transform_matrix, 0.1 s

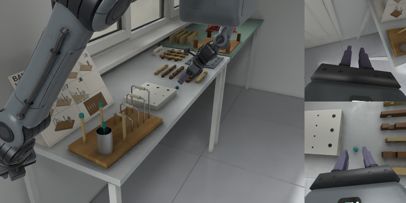R 285 -421 856, 61 11 -78, 17 -99 0, 44. L 341 575 977, 58 -27 -77, -42 -91 0, 25. Base. Camera -256 928 1483, 42 -78 -46, -88 -47 0
right matrix: 0.772 0.170 0.612 0.285 0.132 -0.985 0.108 -0.421 0.622 -0.003 -0.783 0.856; gripper: 0.044
left matrix: 0.695 -0.420 0.584 0.341 -0.323 -0.908 -0.268 0.575 0.642 -0.002 -0.766 0.977; gripper: 0.025
base: 0.000 0.000 0.000

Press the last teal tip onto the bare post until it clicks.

right matrix: 0.772 0.171 0.612 0.289 0.132 -0.985 0.108 -0.420 0.622 -0.003 -0.783 0.850
left matrix: 0.695 -0.420 0.584 0.341 -0.323 -0.908 -0.268 0.575 0.643 -0.002 -0.766 0.978; gripper: 0.026
